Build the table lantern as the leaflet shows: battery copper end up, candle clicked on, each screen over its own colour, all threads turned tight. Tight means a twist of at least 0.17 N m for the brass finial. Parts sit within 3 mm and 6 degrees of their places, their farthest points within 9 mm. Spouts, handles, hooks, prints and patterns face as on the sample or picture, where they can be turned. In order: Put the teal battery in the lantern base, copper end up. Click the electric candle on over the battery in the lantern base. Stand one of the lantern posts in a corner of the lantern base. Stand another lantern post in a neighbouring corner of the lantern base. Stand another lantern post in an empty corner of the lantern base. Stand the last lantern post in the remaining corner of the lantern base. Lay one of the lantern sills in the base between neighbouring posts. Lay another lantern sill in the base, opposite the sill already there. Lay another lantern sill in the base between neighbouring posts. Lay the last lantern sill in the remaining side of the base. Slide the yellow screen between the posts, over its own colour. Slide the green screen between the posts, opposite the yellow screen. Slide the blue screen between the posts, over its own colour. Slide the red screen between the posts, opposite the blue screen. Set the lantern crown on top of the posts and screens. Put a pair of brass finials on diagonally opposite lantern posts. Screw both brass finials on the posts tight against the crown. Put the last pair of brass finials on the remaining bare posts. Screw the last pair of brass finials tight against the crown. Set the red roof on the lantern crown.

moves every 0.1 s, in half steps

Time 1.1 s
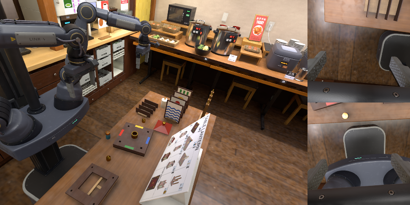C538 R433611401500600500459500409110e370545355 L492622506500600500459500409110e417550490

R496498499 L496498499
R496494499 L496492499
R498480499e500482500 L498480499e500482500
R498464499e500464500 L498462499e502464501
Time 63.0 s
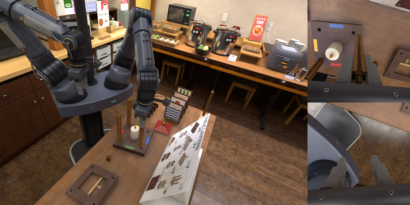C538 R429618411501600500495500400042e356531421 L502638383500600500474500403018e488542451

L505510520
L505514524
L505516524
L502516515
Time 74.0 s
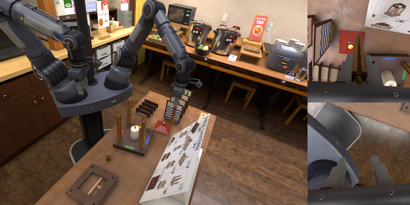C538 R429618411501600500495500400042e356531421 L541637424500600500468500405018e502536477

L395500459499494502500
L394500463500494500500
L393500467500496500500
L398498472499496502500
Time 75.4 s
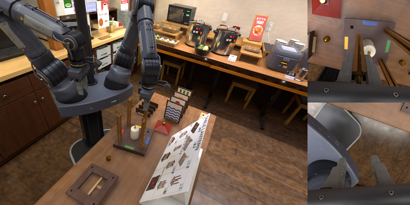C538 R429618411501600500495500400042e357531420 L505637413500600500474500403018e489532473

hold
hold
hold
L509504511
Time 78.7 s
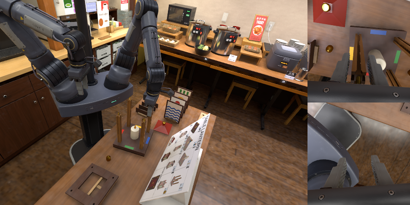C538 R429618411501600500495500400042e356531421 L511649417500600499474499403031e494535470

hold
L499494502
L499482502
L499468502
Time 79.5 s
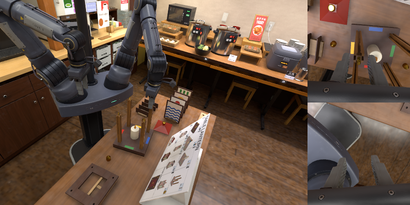C538 R429618411501600500495500400042e356531421 L511635418500600499474499403031e491531478

L499434502
L498434501
L499446502
L499460502
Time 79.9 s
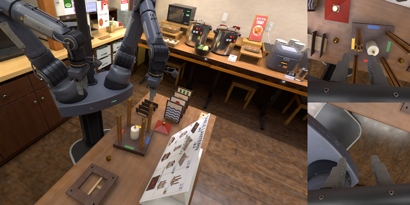C538 R429618411501600500495500400042e357531420 L511622418500600499474499403031e490530485

L499480502
hold
hold
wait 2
L498498501 B500498504
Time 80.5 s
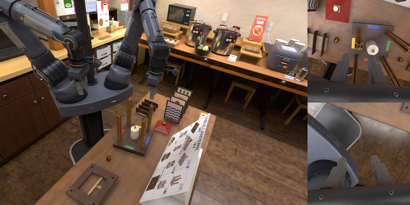C538 R429618411501600500495500400042e357531420 L511621418500600500474500403031e490530486

B501491514
L498498501 B502481530
B503472545
B504464558
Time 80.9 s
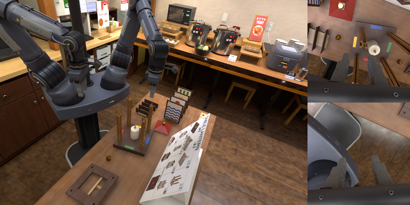C538 R430618406501600500505500400042e356531411 L511621422500600500484499401031e484529487

B505459567
B506457570
B507456572
B506459567
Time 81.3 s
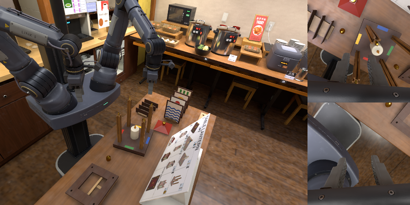C538 R431618397501600500525500403042e359531387 L507621428500600500504500400031e468529487

B505462562
B503470549
B502477537
B501488521
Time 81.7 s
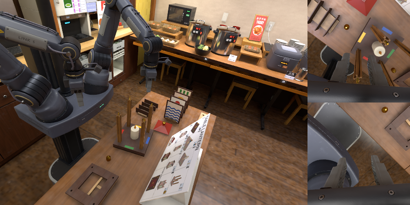C538 R433618390501600501538500408042e363531369 L505621432500600500518500402031e457529485

hold
hold
hold
hold
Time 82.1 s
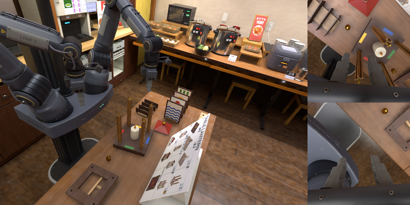C538 R434618391501600500539500408042e364531368 L505621433500600499518500402031e456529485

hold
L493514510500506500487
L489532524502514501500
L482552541504522501500
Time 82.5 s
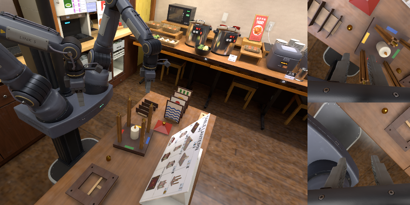C538 R434618391501600500539500408042e364531368 L504626436499600500512500401027e456530485

L479570552504530499500
L475582559504536499500
L474584561506538500500
L474586561506538500500
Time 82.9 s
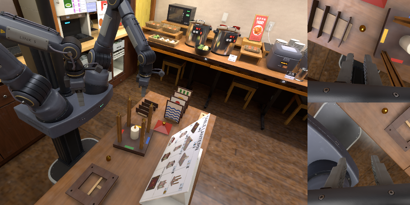C538 R434618391501600500539500408042e364531368 L499643448500600505486505401018e458530486

L473588563505538497500
L474586561505536497500
L476578553505532497500
L482558541504526499500
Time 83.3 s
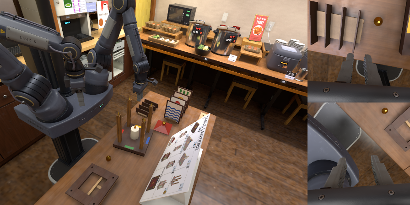C538 R434618391501600500539500408042e364531368 L494661460503600508461508408018e465533482

L485538529502518499500
L491520516
L496506505500502500500
hold
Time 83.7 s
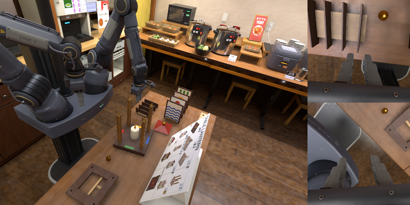C538 R434618391501600500539500408042e364531368 L493665463504600508456509411018e468535480

hold
L504512499
L511528499
L517546499
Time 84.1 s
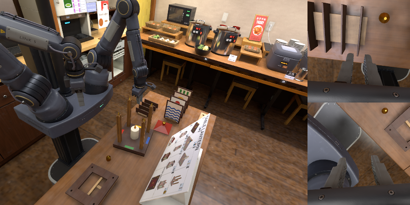C538 R434618391501600500539500408042e364531368 L495669463504600508456509411018e471536478

L522552496
L518546497
L513534498
L506528502
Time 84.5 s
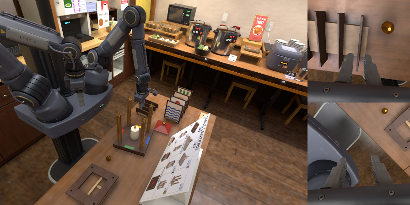C538 R434618391501600500539500408042e364531368 L498678462503600508456509411018e480543470

L504526501
L501522502
L499520502501500498482
L498512501
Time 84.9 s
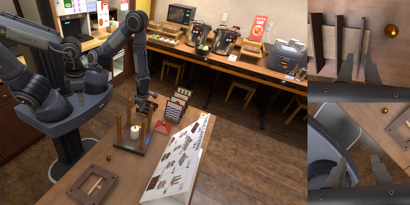C538 R434618391501600500539500408042e364531368 L499683462504600508456509411018e483548465

hold
hold
L499498502
hold
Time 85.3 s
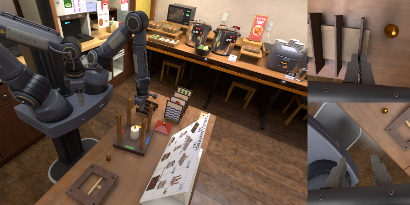C538 R434618391501600500539500408042e364531368 L499683462504600508456509411003e484548464

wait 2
L498496501
L498482501
L498464499
L495444494500498500500
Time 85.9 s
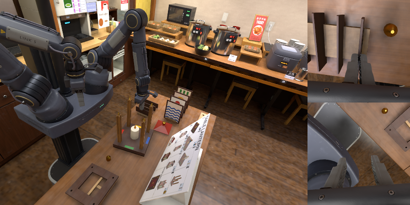C538 R434618391501600500539500408042e364531368 L499680462504600508456509411003e481545467

L493428488500496500500
L490414478500494500500
L488406469500492500500
L486398463500490500500
